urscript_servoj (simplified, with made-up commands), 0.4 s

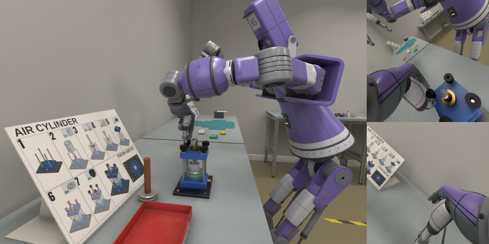R joints 125 37 -71 114 -109 100 -108, 496 -80 340, 0 0 -100, 100 0 0, 96, tips 15 -12 123, 21 106 124, 4 106 125, -13 107 122. L joints 124 51 -108 74 135 -81 -93, 508 246 164, 0 1 -100, 32 95 1, 17, tips 16 -25 124, 15 -69 126, 7 -44 66, -10 -41 60. Torso joints 436. Base. Camera 505 1025 350, 2 -99 -16, -100 -2 0
right: servoj([2.1767, 0.6452, -1.2372, 1.9932, -1.9108, 1.7457, -1.8886])
right: rq_move(0)
right: set_thumb([0.015, -0.012, 0.123])
right: set_index([0.021, 0.106, 0.124])
right: set_middle([0.004, 0.106, 0.125])
right: set_ring([-0.013, 0.107, 0.122])
left: servoj([2.1622, 0.8880, -1.8846, 1.2960, 2.3602, -1.4078, -1.6224])
left: rq_move(210)
left: set_thumb([0.016, -0.025, 0.124])
left: set_index([0.015, -0.069, 0.126])
left: set_middle([0.007, -0.044, 0.066])
left: set_ring([-0.010, -0.041, 0.060])
set_torso([0.436])
set_base([0.000, 0.000, 0.0000])

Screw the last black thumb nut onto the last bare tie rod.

right: servoj([2.1740, 0.6453, -1.2394, 1.9931, -1.9131, 1.7442, -1.8887])
left: servoj([2.3207, 1.1521, -2.0356, 1.7443, 2.0501, -0.8166, -0.6665])
left: rq_move(211)
left: set_thumb([0.015, -0.025, 0.124])
left: set_middle([0.007, -0.043, 0.072])
left: set_ring([-0.010, -0.040, 0.065])
